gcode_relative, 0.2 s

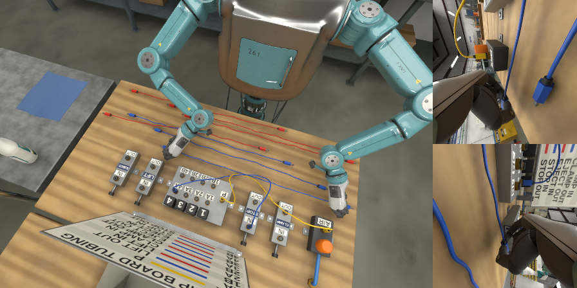R 497 -279 25, 1 -74 -67, 100 1 0, 2, tips 17 34 106, 19 58 108, 7 45 62. L 495 440 25, -1 74 -67, -100 -1 0, 3, tips 18 -34 107, 19 -58 108, 6 -45 62. Base. Camera 746 30 806, -39 -14 -91, -33 94 0

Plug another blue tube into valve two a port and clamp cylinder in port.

T1 G91 G1 X0.0 Y0.0 Z0.0 A0.0 B0.0 C0.0 S0.0
T2 G91 G1 X0.0 Y0.0 Z0.0 A0.0 B0.0 C0.0 S0.0
